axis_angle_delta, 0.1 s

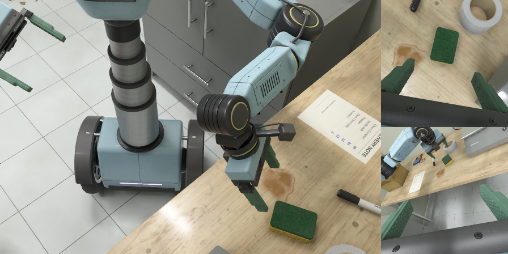R 383 -74 294, 31 86 -40, 80 -46 -39, 110. L 555 383 144, 15 49 -86, 95 -30 0, 94. Camera 930 239 832, -60 -2 -80, -4 100 1

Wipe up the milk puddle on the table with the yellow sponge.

done
